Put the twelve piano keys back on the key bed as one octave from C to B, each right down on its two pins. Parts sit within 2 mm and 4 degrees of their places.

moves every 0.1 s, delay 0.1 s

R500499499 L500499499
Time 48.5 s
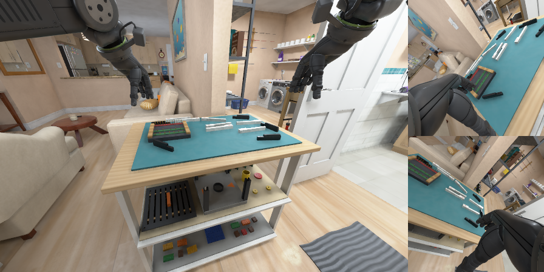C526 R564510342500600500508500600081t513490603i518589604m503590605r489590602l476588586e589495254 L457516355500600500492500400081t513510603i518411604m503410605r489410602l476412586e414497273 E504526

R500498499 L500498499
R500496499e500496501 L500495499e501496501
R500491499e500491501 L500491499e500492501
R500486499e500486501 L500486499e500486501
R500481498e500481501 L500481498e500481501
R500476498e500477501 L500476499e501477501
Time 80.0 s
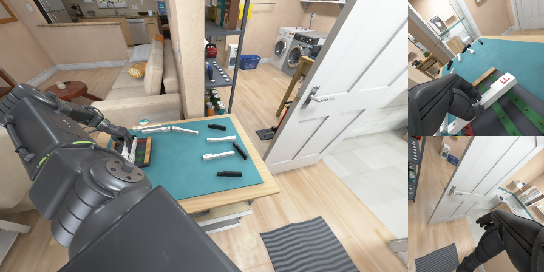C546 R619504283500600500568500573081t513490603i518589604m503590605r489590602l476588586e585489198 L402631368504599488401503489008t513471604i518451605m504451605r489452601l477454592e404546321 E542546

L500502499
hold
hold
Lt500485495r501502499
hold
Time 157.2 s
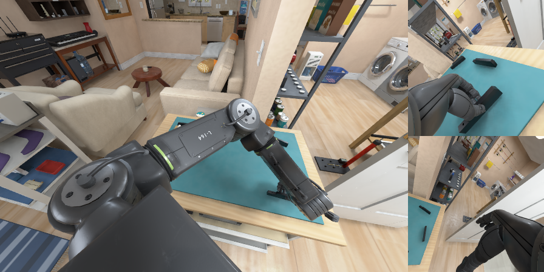C546 R618504282500600500568500573081t513490603i518589604m503590605r489590602l476588586e584488197 L584637305500600500458500409006t514471605i517452606m503453605r489455603l477457592e521557324 E542546

L472461520500509500500
L457474531500514500500
L444485541499518501500
L436494546499521501500t499487496r501503499
L432498547499523501500e407504547
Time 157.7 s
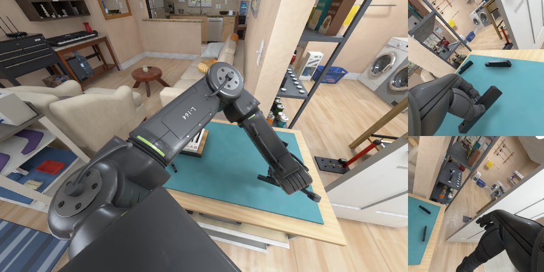C546 R618504282500600500568500573081t513490603i518589604m503590605r489590602l476588586e584489198 L568625319500600500441500420006t514471605i517452606m503453605r489455603l477457592e503539338 E542546

L430500546499523500500e391520542
L430500547499523500500e378531531
L430500548500523500500e378528514
L431500549501523500500e386524497
L431500549501523500500e395516484
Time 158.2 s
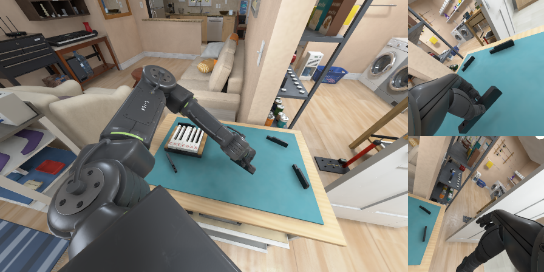C546 R618504282500600500568500573081t513490603i518589604m503590605r489590602l476588586e584489197 L543626337500600499419499441007t514471605i517452606m503453605r490455603l477457592e466547350 E542546

L432500548500523500500e406515474
L432499548500523500500t498487496e419513469
L432499549500524500500
L432499549501524500500
L433499549501524500500
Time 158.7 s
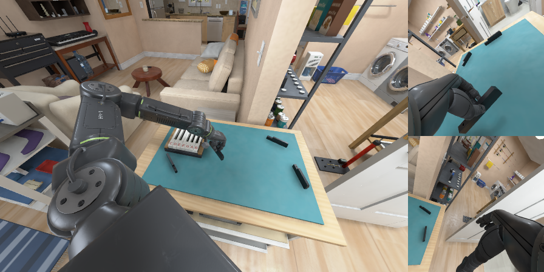C546 R619504282500600500568500573081t513490603i518589604m503590605r489590602l476588586e585489197 L515626357499600499404499471007t513471605i517452606m503453605r490455603l477457592e428553341 E542546

L434499548501524500500
L434498548500524499500
L434498547500524499500
L434498547500524499500
L436499545500524500500
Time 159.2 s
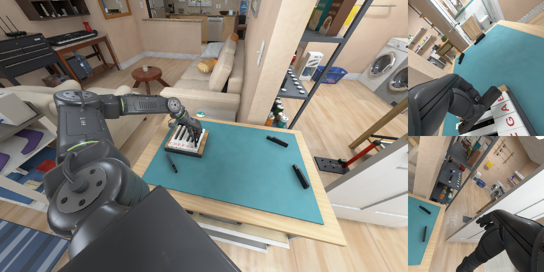C546 R619504282500600500568500573081t513490603i518589604m503590605r489590602l476588586e585489197 L485626381499600500400499506007t513471605i517452606m503453605r490455603l477457592e416554334 E542546

L441500542500522500500
L451502534501519501500
L465505525501514501500e526501518
L479506514501509501500t497487495m500503499r500503498e521503514
L491503506500505501500
